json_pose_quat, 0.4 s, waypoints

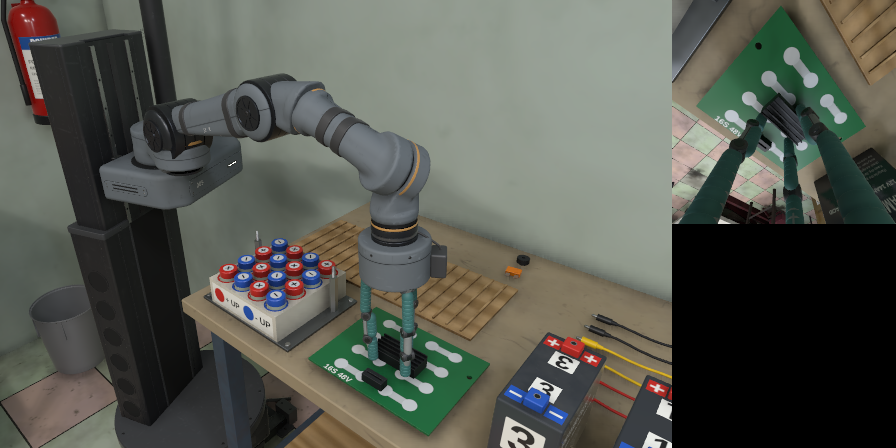R 679 -282 31, 7 -3 -100, 34 94 0, 52. Base. Camera 816 -867 563, -33 82 -46, 93 37 0
{"arm": {"position": [0.679, -0.282, 0.031], "rotation": [0.035, 0.171, 0.985, -0.008], "gripper": 0.052}, "base": [0.000, 0.000, 0.000]}

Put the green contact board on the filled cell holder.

{"arm": {"position": [0.674, -0.281, 0.082], "gripper": 0.040}}
